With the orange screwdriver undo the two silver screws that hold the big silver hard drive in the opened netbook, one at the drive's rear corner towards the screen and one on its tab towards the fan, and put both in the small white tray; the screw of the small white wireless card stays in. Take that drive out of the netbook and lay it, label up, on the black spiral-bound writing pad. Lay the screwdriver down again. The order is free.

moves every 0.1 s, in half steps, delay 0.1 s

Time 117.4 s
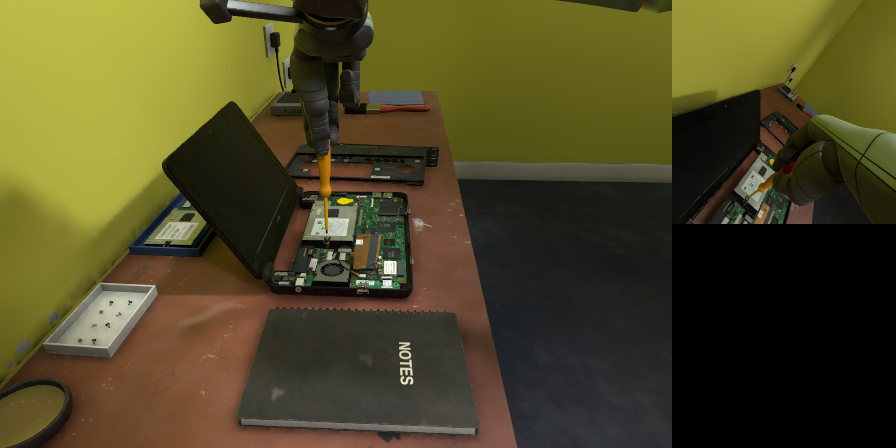C529 R494549389500600510504490599003t520545648i531566650m508569650r486552567e581494335

R496500501499558496500
R496500501499558496500
R499500502498558499500
R499498502498558499500
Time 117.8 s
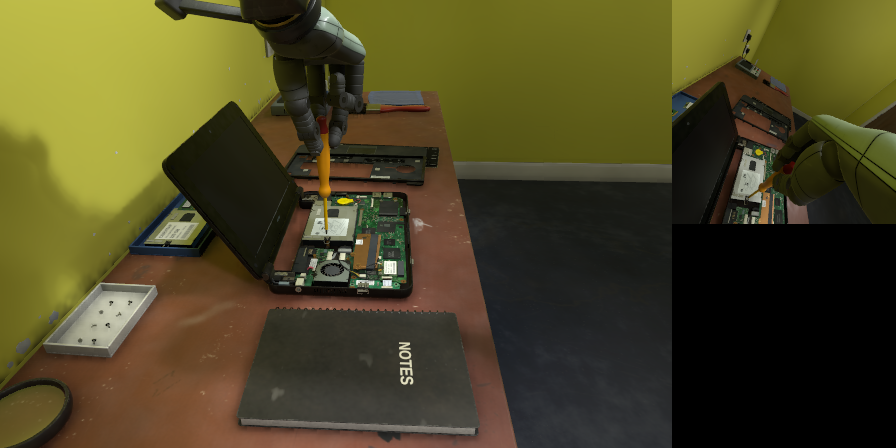C529 R493549390505600508547490588003t520545648i531566650m508569649r486552567e564487338

R499498502498558499500
R499498502498558499500
R499500504498558499500
R499498502498558501500
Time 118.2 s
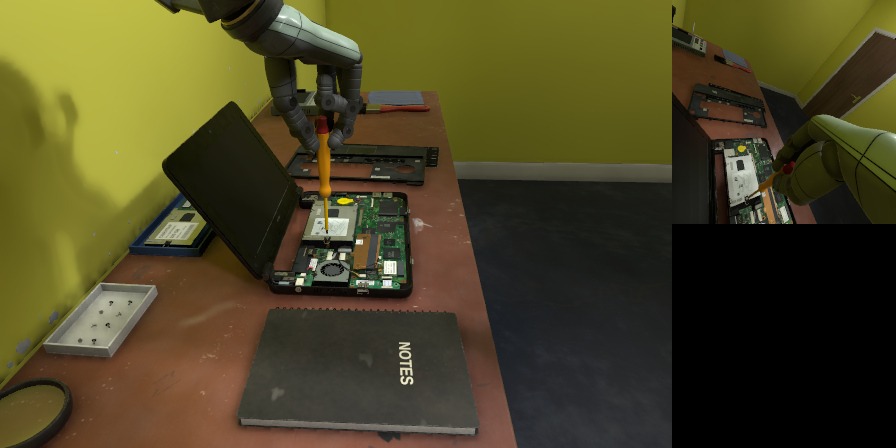C529 R493549390508600505580491559003t520545648i531566650m508569649r486552567e548478344

R499498504498556501500
R501500502498546501500
R501502502498536501500
R501504502498528501500
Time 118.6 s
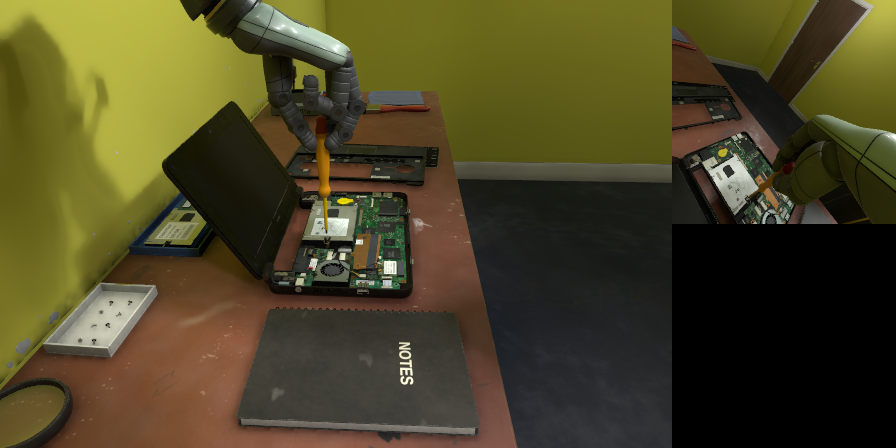C529 R493549391509600502597491522003t520545648i531566650m508569649r486552567e535464353

R501500502498520501500
R500500500498512501500e466444521
R500500500t502513496i498494498m500490496
Rt502515495i498493497m500489495
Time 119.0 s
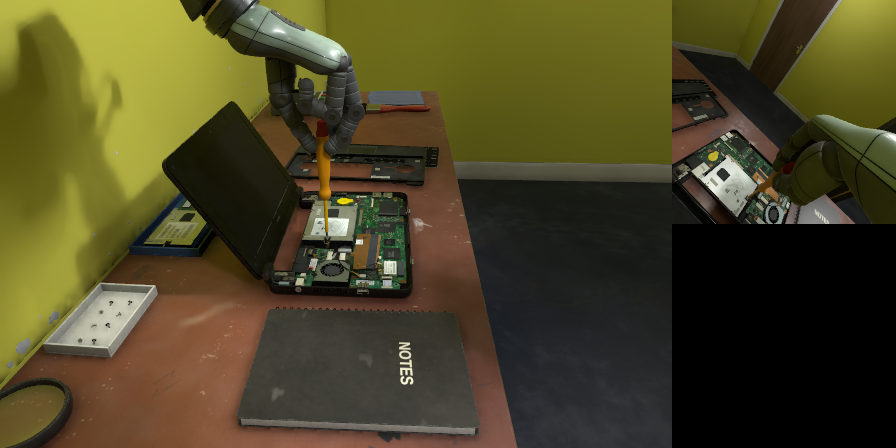C529 R493550391508600500599492506003t520545648i531566650m508569649r486552567e527453358

Rt501513496i498494498m500490496
Rt501510497i499495498m500492496
hold
hold
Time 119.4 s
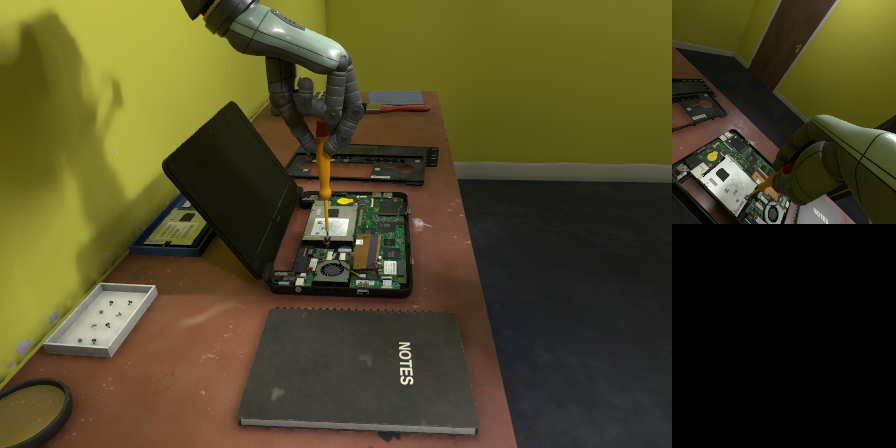C529 R493550391508600500599492506004t520544648i531566650m508569650r486552567e527451359

hold
R501500498e488490503
Re488488503
Rt501512496m500491496
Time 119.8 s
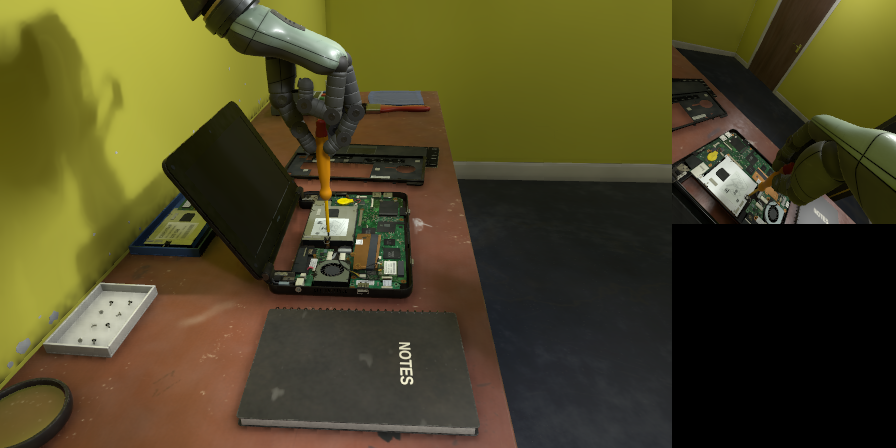C529 R493550391508600499599492506004t521544648i531566650m508569650r486552567e526450359

Rt500511496m500492496
hold
hold
R499500498500502500500
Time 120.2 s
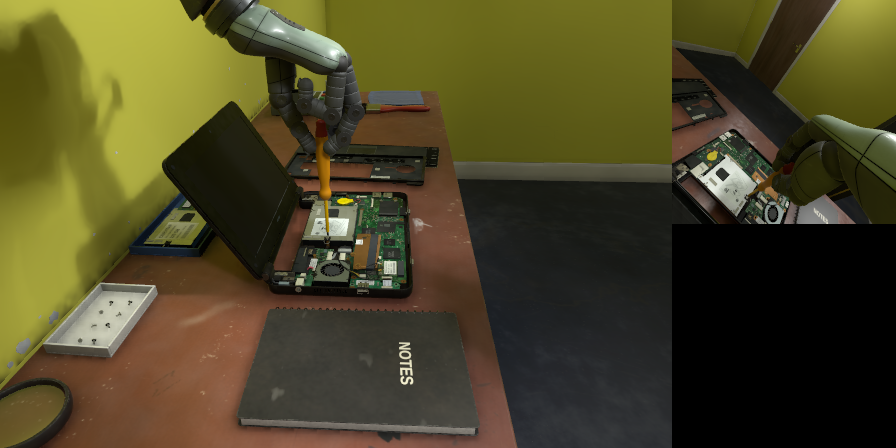C529 R493550390508600499599492506004t520544648i531566649m508569650r486552567e526450359

hold
Re494494502
hold
hold
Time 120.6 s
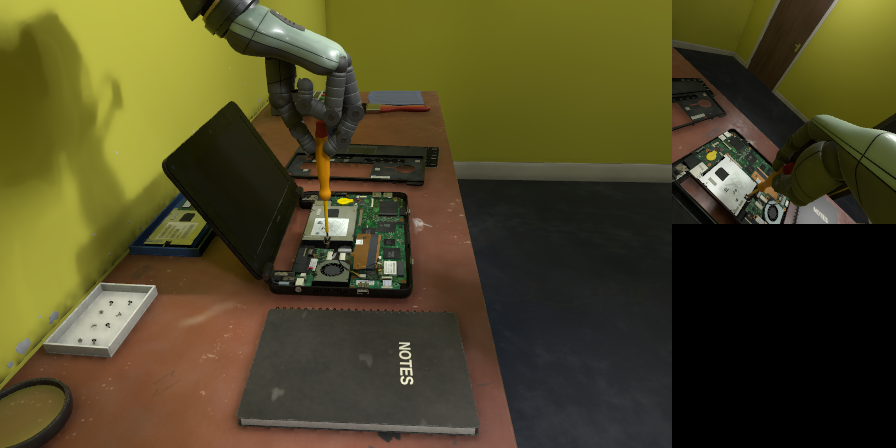C529 R493550390508600499600492505004t520544648i531566649m508569650r486552567e525449359

hold
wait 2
R502500499
hold
hold
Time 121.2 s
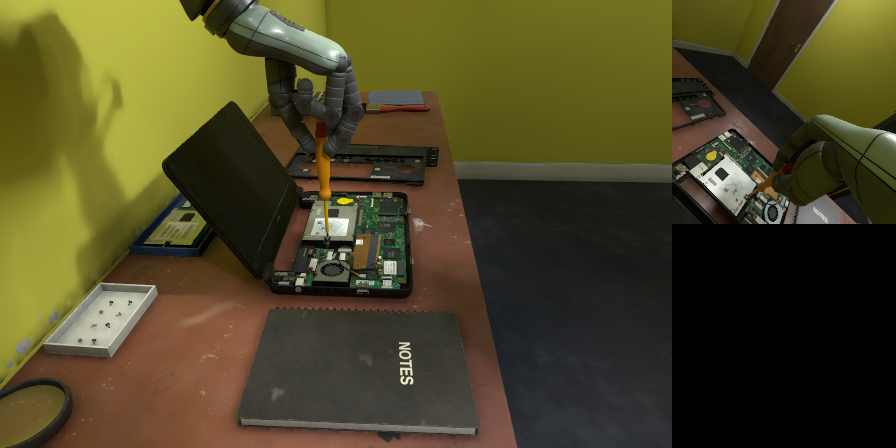C529 R493550390509600499600491505004t520544648i531566649m508569650r486552567e525449359

R500500500
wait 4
Re505512497
R500498500
hold
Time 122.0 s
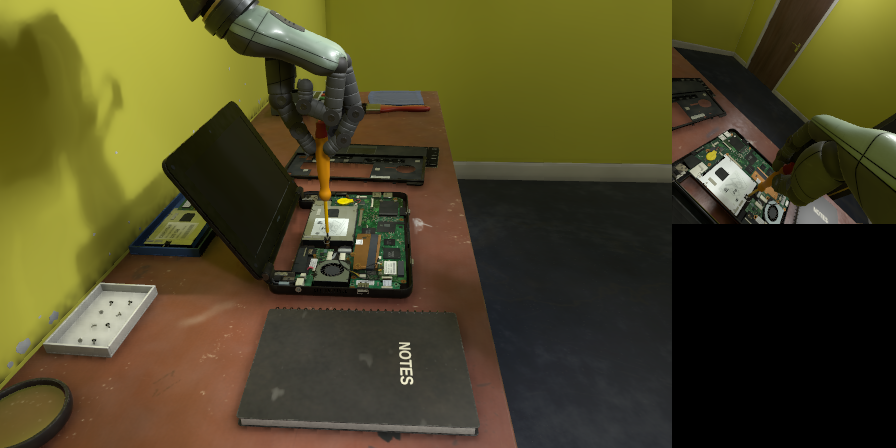C529 R493550390509600499600491505004t520544648i531566649m508569650r486552567e525449359

hold
hold
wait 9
Re504508499
hold
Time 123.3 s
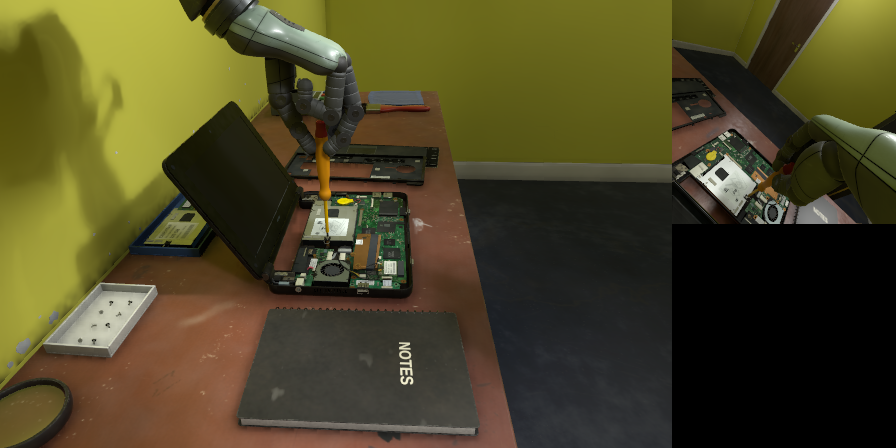C529 R493550390509600499600491505004t520544648i531566649m508569650r486552567e525450359

hold
hold
hold
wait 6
R501498502e521528493
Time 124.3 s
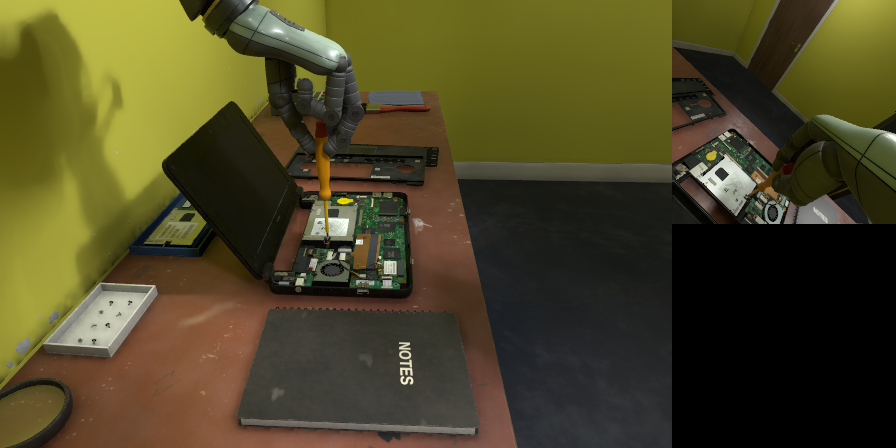C529 R493550390509600499600492505004t520544648i531566649m508569650r486552567e526451359

R504496501499500502500e538556488
R508498498t500512497m499491496
R508498498t501514496i498495498m499490495
R504500499501500502500t500511497i498496499m499491496
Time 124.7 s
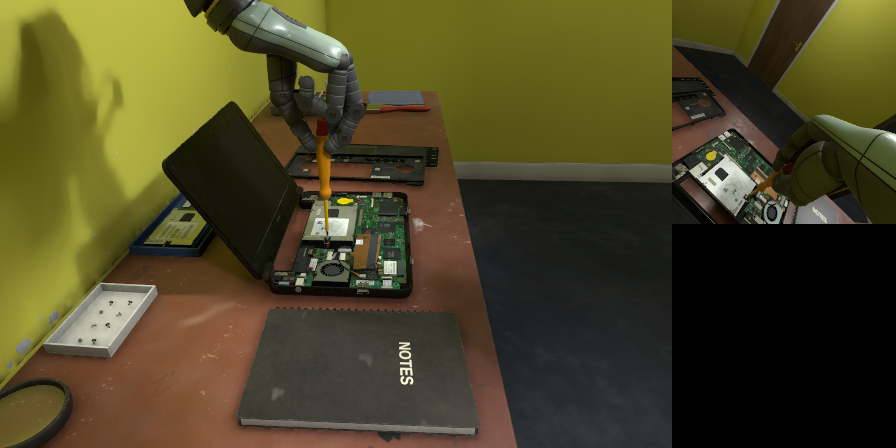C529 R493549390507600499600493505004t520544648i531566649m508569650r486552567e531458357

R502500499
hold
Ri499495498
hold
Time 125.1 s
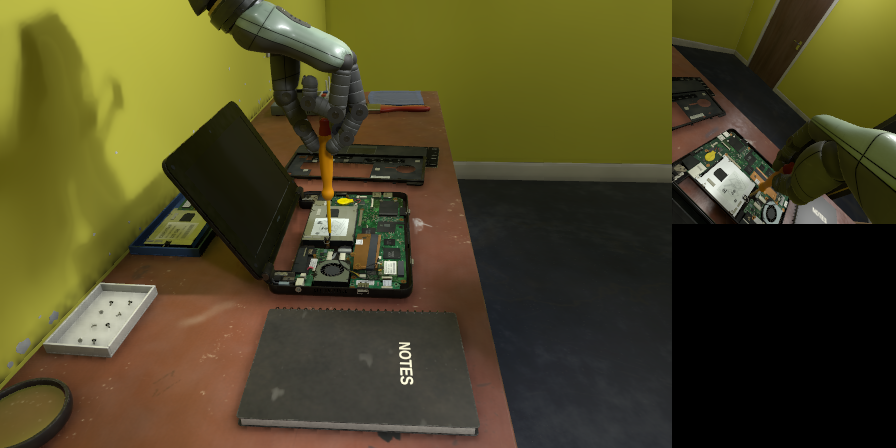C529 R494549390507600499600493505004t520544648i530566650m507569650r486552567e534462356

hold
R495502505
R492504510
Rt500512496
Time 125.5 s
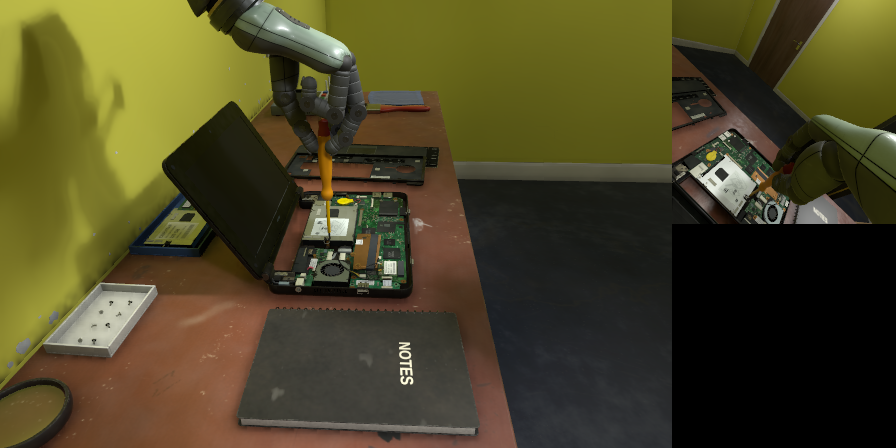C529 R493550391507600499600493505004t520544648i531566650m507569650r486552567e533460357

Rt500514495i498494498m500490495
Rt500515495
hold
Rt500511496i499494498m500491496
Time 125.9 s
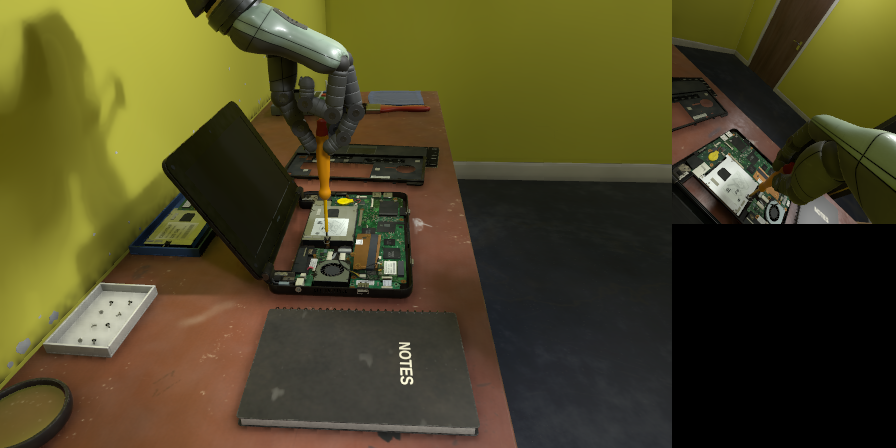C529 R493550391507600499600493505004t520545648i530567650m507569650r486552567e530457358

Rt499510497i499495498m500492496
hold
hold
R500504500
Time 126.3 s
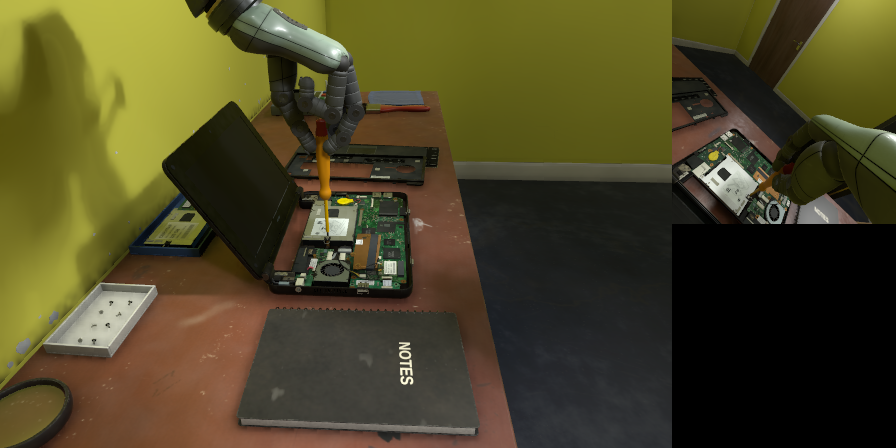C529 R493550391507600499600493505004t520544648i531566650m507569649r486552567e531457358

R500508500
R500506500t500512496
Rt500513495i499495498m500491496
Rt500515495i499494498
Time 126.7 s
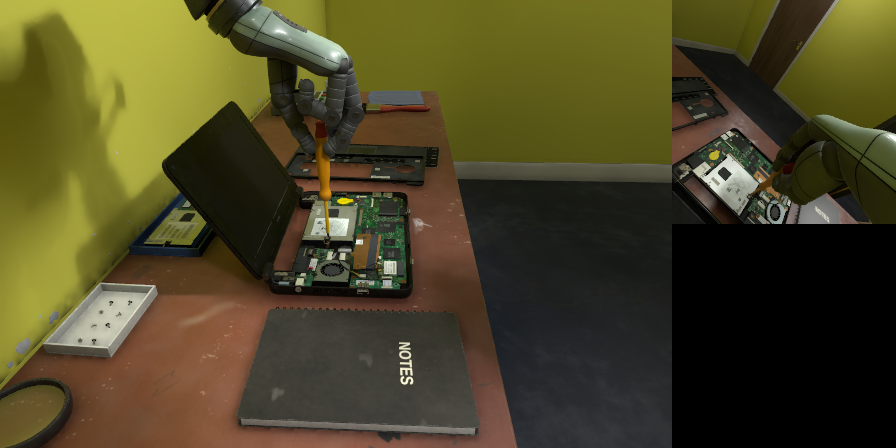C529 R493551391507600499600493505004t520544648i531566650m507569649r486552567e528453359

R502504499t500516494i498493498m500489495
hold
hold
R502500499i498493497
